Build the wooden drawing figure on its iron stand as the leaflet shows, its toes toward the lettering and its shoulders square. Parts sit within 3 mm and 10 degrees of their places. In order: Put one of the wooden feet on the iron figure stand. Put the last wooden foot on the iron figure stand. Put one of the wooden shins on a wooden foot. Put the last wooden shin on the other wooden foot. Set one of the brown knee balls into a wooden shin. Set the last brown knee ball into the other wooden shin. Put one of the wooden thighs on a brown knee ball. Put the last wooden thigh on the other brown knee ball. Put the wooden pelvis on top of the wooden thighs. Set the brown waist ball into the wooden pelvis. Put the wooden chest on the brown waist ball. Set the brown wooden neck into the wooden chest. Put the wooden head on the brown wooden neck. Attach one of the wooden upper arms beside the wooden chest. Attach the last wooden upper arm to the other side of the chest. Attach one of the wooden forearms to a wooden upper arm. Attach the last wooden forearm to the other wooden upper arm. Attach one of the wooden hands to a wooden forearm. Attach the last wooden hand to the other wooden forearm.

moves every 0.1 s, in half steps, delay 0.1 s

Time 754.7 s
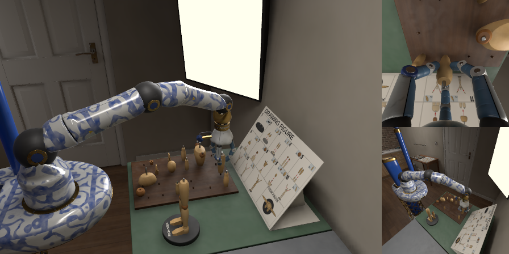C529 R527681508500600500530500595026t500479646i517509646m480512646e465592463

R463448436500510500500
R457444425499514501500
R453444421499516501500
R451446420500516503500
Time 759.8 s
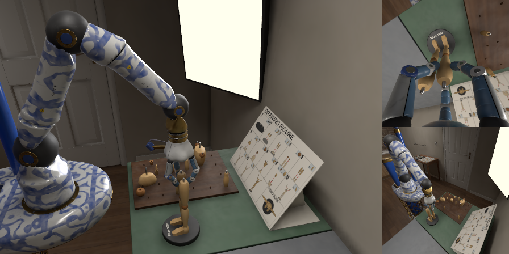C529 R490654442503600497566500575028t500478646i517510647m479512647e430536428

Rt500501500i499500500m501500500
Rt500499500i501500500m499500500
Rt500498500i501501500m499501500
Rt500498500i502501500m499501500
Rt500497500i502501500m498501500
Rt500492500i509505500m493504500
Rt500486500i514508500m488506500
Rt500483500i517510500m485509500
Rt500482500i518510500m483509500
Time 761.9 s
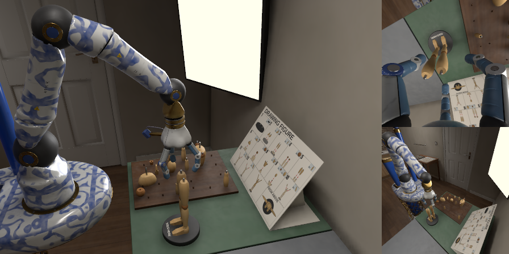C529 R487644446503600497562501579086t500449647i544526647m456526647e423533428

R464526554500438503500
R463528553500434503500
R463528553500434503500
R464528554500432503500
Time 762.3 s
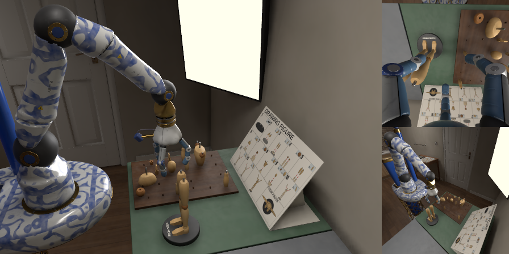C529 R479650458502600497522502598086t500449647i544526647m456526647e423533431

R464530554503432503500
R463532553503434503500
R464530551501434501500
R464530554500434503500
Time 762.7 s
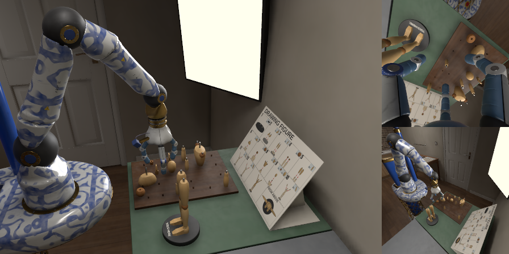C529 R471657470502600499470502595086t500449647i544526647m456526647e427535434

R464530554501434501500
R464530554501434501500
R464532551501434501500
R464532551501434501500
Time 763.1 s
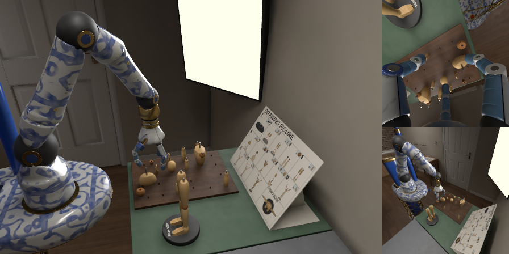C529 R462664482501600499426501568086t500449647i544526647m456526647e432539439

R464534551501438501500
R465538552501446501500
R471538544503462500500
R483534525501484499500
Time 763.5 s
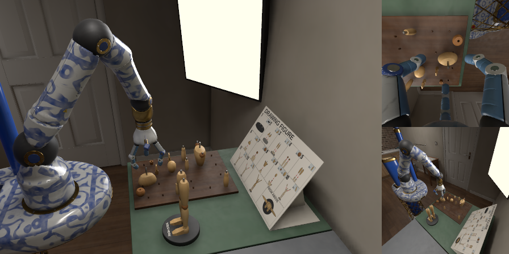C529 R454672494500600500403500526086t500449647i544526647m456526647e439545446

R492524509
R497510503
R500502500
hold
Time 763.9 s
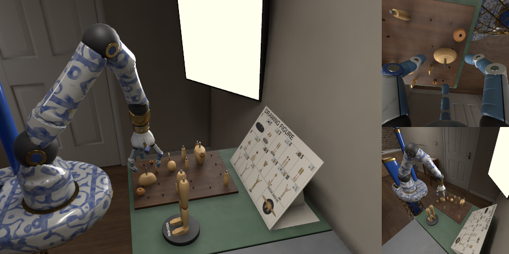C529 R452677497500600500402500519086t500449647i544526647m456526647e441548451

hold
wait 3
R500514500t500505500i496498500m504497500
R500532500500498500500
R501544499t500505500i496498500
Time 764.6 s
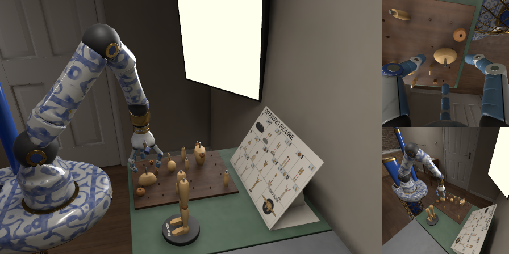C529 R452679497500600500402500519085t500449647i544525647m456526647e441548452

R500550500t500505500i496497500m504498500
R500554500t500505500i496497500m504498500
R501552499t500505500i496497500m504498500
R501542499t500505500i495498500m504497500
